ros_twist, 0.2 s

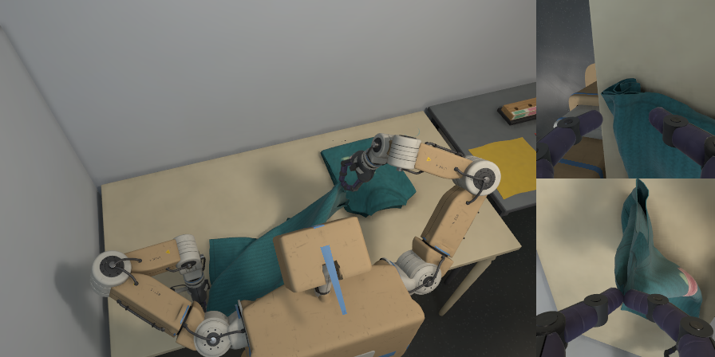R 373 -207 336, 29 31 -91, -95 0 -30, 0, tips 0 -10 144, 0 6 143. L 201 305 72, -29 0 -96, 96 0 -29, 39, tips 0 28 146, 0 -28 146. Base. Camera -332 218 1409, 59 -15 -80, -28 -96 -3

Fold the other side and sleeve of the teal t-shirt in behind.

right_twist: {linear: {x: 0.000, y: 0.000, z: 0.000}, angular: {x: 0.00, y: 0.00, z: 0.00}}
right_gripper: {position: 0.000}
right_thumb: {thumb_x: 0.000, thumb_y: 0.000, thumb_z: 0.000}
right_index: {index_x: 0.000, index_y: 0.000, index_z: 0.000}
left_twist: {linear: {x: 0.058, y: 0.002, z: 0.062}, angular: {x: 0.00, y: -0.11, z: -0.04}}
left_gripper: {position: 0.039}
left_thumb: {thumb_x: 0.000, thumb_y: 0.012, thumb_z: 0.005}
left_index: {index_x: 0.000, index_y: -0.023, index_z: 0.009}
cmd_vel: {linear: {x: 0.000, y: 0.000}, angular: {z: 0.00}}
